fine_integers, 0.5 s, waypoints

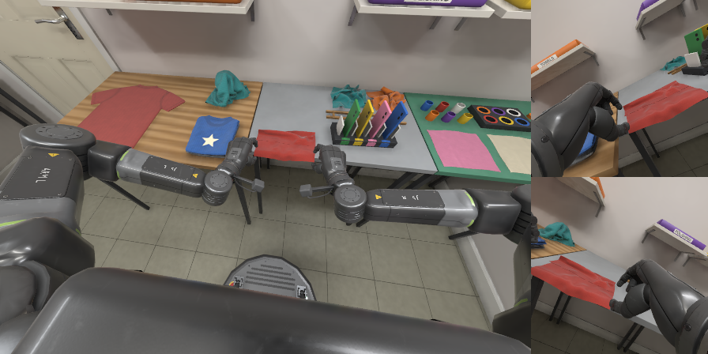R 487 -100 81, 60 23 -77, 79 0 61, 17, tips 15 25 124, 15 69 125, 6 43 74, -10 40 66, -21 39 60. L 487 106 82, 60 -23 -77, -79 0 -62, 17, tips 15 -25 124, 15 -70 125, 6 -43 74, -10 -40 66, -21 -39 59. Base. Head 8 54. Camera 97 10 555, 52 8 -85, 14 -99 -1
48719,-9997,8123,18309,19862,8713,1652,1487,2491,12423,1507,6948,12507,638,4336,7418,-1008,3995,6587,-2133,3906,5993,48670,10629,8217,-18289,19771,-8773,1685,1496,-2465,12415,1544,-6957,12513,638,-4344,7399,-987,-4028,6625,-2111,-3911,5949,0,0,0,1389,9429

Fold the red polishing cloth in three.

54573,-10588,-16,17201,19382,10145,2719,1486,1780,12423,1507,7642,12507,632,4346,7438,-1015,3992,6558,-2101,3910,5997,54516,11514,52,-17505,18563,-8712,2733,1495,-1767,12415,1544,-7652,12513,637,-4368,7351,-994,-4025,6545,-2084,-3903,5955,6,0,0,1388,9419
